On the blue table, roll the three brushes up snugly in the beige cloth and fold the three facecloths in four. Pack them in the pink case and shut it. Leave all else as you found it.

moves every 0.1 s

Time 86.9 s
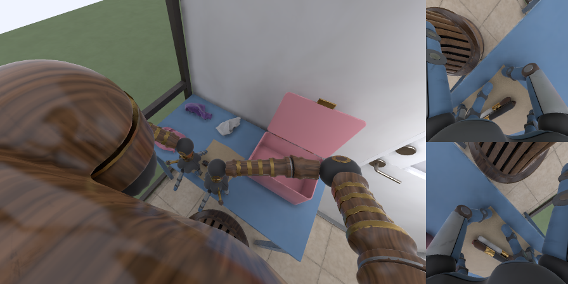C558 R504716309500600500418500558038t500471679i646500657m500528679r354500657e602614292 L468716335500600500419500558037t500528678i644500660m500472678r356500660e381591351 E535558

hold
Lt500501501m501499501
Rt500502500m500498500 Lt500499501i502500498m501501501r498500498
R499501499t500504500m500496500 Lt500496501m501503501
Rt500504500m500496500 L501501499t500496500
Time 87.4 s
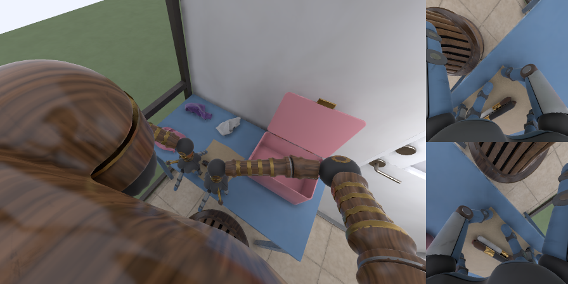C558 R504716309500600500418500558032t500475678i646500657m500526679r354500657e602614292 L468716335500600500419500558032t500525679i643500661m500473679r357500661e381591352 E535558

Rt500504500m500496500 L501501498t500495500m500504500
R500501499t500504500m500496500 Lt500495500m500505500
Rm500501500 L500501499
R500500499t500503501m500501500 L501501499t500496500m500499500
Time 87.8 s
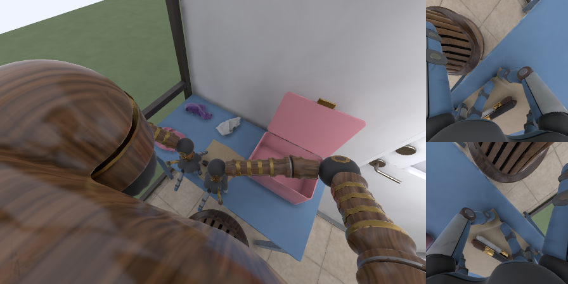C558 R503716309500600500418500558026t500480678i646500657m500525678r354500657e602614292 L469716335500600500419500558023t500519678i643500661m500477679r358500661e381591352 E535558

R499500499t500503501 Lt500496500
Rt500504501 L500501499t500496500
Rt500504500 L501500498t500497501
R499500499t500504500 Lt500497501
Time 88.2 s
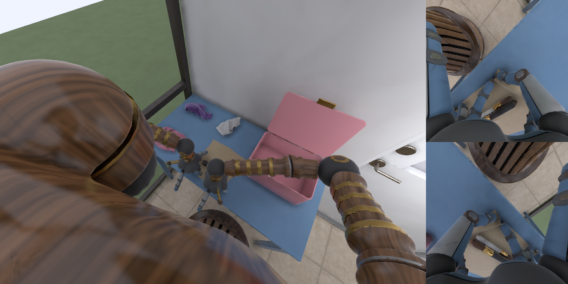C558 R503716309500600500418500558020t500486678i646500657m500525678r354500657e601614293 L469716335500600500418500558017t500513678i643500661m500476678r358500661e381591352 E535558

R499500500t500504500 L502500498t500497501m500498501
R499500500t500504501 L502500497t500496501
Rt500503501 L502500497t500496501
Rt500504501 Lt500496500
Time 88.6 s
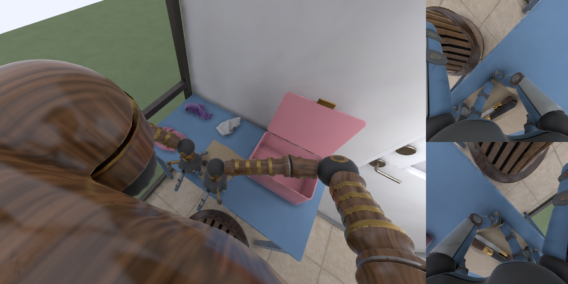C558 R503716310500600500418500558014t500491678i646500657m500525678r354500657e601614293 L469716335500600500418500558012t500507679i643500661m500476678r358500661e382592352 E535558

R499500500t500504501 L502500498t500495501
Rt500504501 L502500498t500496501m500501500
Rt500504501 Lt500497498i502500498m500506498r498500498
Rt500502498i498500502m500494498r502500502 Lt500495495i498500502m500511495r502500502
